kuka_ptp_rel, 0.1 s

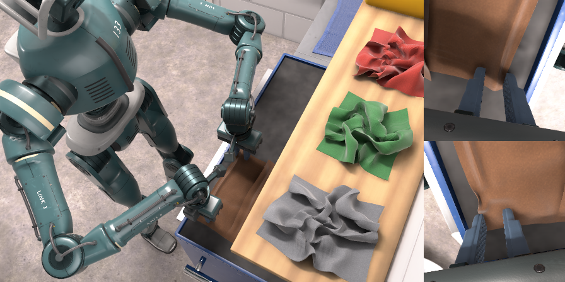R joints 64 39 -74 106 70 -95 -27, 431 -154 404, 0 -1 -100, 100 1 0, 22. L joints 65 22 -75 97 67 -98 -20, 436 54 404, 0 1 -100, -100 1 0, 23. Torso joints 499. Base. Camera 736 -403 1417, -34 39 -86, 86 49 -12

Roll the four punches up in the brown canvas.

R: PTP_REL {A1 -0.14, A2 -0.02, A3 -0.08, A4 -0.09, A5 -0.16, A6 0.17, A7 -0.06}
L: PTP_REL {A1 -0.14, A2 -0.01, A3 -0.08, A4 -0.09, A5 -0.15, A6 0.16, A7 -0.07}
